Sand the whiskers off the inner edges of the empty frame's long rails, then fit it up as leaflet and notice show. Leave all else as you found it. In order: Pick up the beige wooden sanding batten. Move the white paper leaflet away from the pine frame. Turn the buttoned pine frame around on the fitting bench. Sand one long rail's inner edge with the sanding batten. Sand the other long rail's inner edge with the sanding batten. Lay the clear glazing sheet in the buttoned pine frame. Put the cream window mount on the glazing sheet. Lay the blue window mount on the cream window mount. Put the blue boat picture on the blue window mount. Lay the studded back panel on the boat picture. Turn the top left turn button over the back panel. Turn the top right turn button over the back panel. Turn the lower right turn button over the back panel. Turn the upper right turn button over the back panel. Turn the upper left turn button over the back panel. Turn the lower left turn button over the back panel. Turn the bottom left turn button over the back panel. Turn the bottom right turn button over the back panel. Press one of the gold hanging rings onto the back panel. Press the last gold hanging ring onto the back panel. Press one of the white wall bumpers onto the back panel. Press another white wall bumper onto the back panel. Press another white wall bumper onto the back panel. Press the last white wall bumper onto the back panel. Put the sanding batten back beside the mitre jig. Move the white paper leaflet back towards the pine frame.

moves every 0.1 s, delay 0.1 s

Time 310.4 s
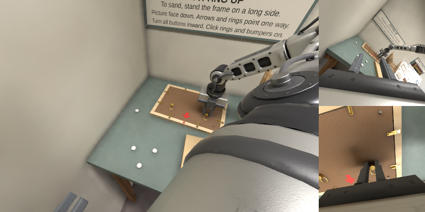C546 R556630358500600500592500460026e591526319 L453598268538500593577445468049e475598158 E453546

hold
R500499499500500500503
R500494499
R500487500500500500503
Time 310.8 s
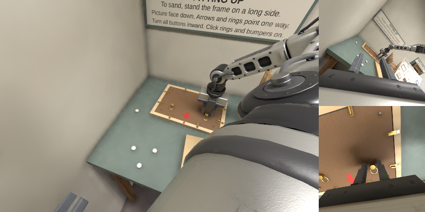C546 R556630358500600500592500460029e591525318 L453598268538500593577445468049e475598158 E453546

R500483500
R499483499500499500500
R492488494500494499500
R482493487499488499500
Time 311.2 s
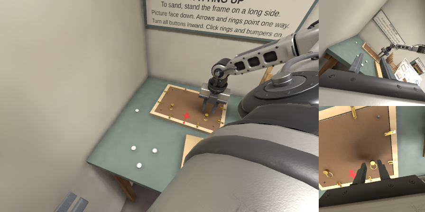C546 R556624357500600500592500461032e593522316 L453598268538500593577445468049e475598158 E453546

R466493477499479498500
R454492468499472496500
R446495463498471497500
R443500461496474498500
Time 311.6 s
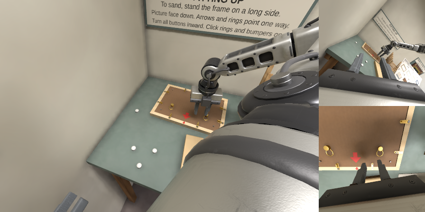C546 R543620348504600500599496489032e591524318 L453598268538500593577445468049e475598158 E453546

R443506461494478499500
R442509461492482500500
R442511461492484501500e458537526
R443511463493484502500e452534523
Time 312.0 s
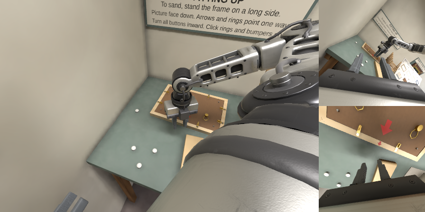C546 R518622331506600493597495523032e580538329 L453598268538500593577445469049e475598158 E453546

R450510469499482503500
R461509476505481505500
R478505487505488505500
R493502496502496502500
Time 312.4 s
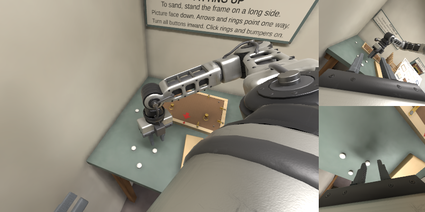C546 R497626318504600493588499548032e562551336 L453598268538500593577445469049e475598158 E453546

hold
R500500500
hold
R501503499
R501507497
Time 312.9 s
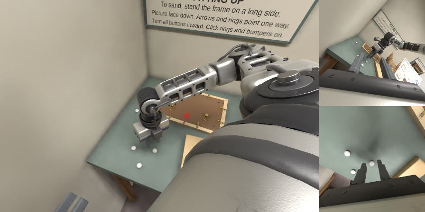C546 R495627317503600495586500551032e560552337 L453598268538500593577445468049e475598158 E453546

R502513495
R502517494
R502516494
R501511495
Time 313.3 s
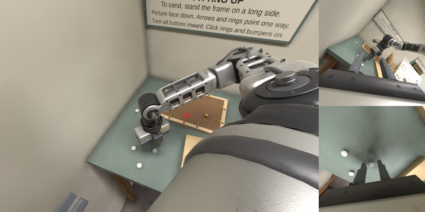C546 R495632315503600495586500551032e559555336 L453598268538500593577445468049e475598158 E453546

R501506498
R500502500500500500468
hold
hold
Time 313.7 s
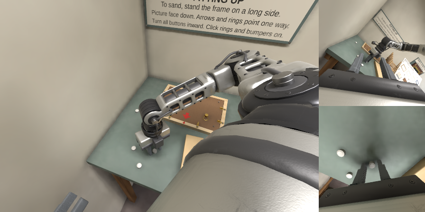C546 R496635314503600495586500551023e559556336 L453598268538500593577445468049e475598158 E453546

hold
R500499500
R499495502
R499490504
R501482508499500500500
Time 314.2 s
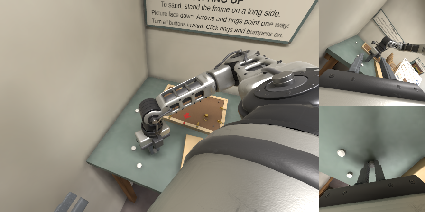C546 R495634314503600495586500551016e559555336 L453598268538500593577445468049e475598158 E453546

R508477512497499500500
R526478516493498499500
R545481519489497498500
R557486521491496499500
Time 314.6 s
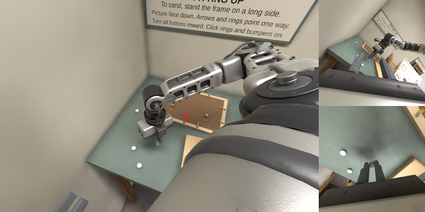C546 R503624320504599488585503553016e571544333 L453598268538500593577445468049e475598158 E453546

R562492522496495500500
R563498524503495502500
R564501525507495503500
R564503525509494503500
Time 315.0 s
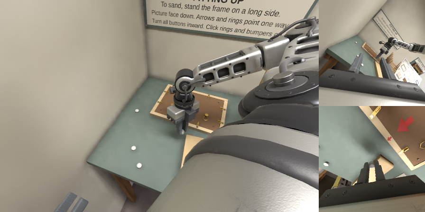C546 R526621329504599484582506557016e585532325 L453598268538500593577445468049e475598158 E453546

R563503524509493502500e521468470
R559503521506491500500e516478475
R551502517502490498500
R530502510500493498500
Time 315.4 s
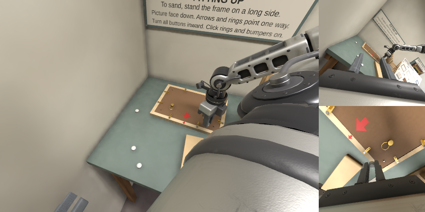C546 R553623339502600496575502566016e595518312 L453598268538500593577445468049e475598158 E453546

R510501503
R500500501500499499500
R499500500
hold
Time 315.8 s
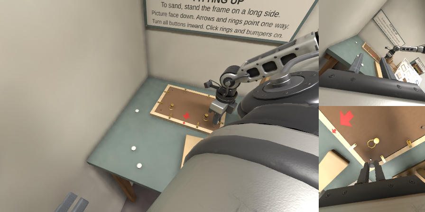C546 R561623341504600496571500570016e596517310 L453598268538500593577445468049e475598158 E453546

hold
hold
R499505500
R498510499
R498514499
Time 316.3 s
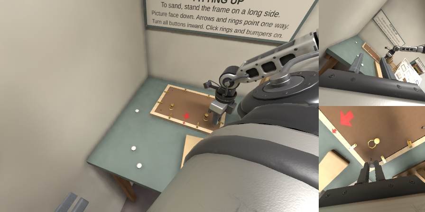C546 R560624341504600496571500570016e596517311 L453598268538500593577445468049e475598158 E453546

R498514500
R499513500
R500512500
R500512500
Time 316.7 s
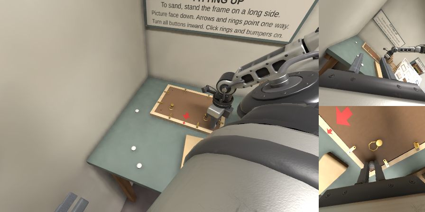C546 R560631341504600496571500570016e594521315 L453598268538500593577445468049e475598158 E453546

R500514500
R500517500
R500518500
hold
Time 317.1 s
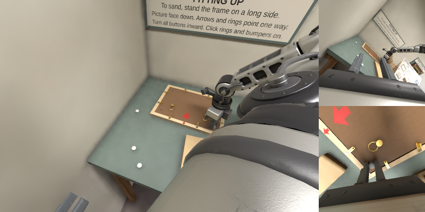C546 R560632342505600496571499570017e594522316 L454598268538500593577445468049e475598159 E453546

hold
R500512500
R500509500
R500502500
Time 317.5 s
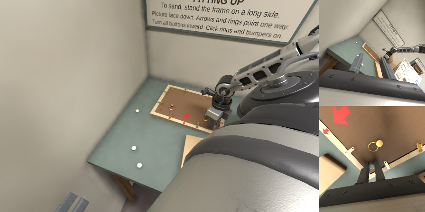C546 R560632342504600496571499570016e593522316 L454598268538500593577445468049e475598159 E453546

R500496499
R500493499
R500490500
hold
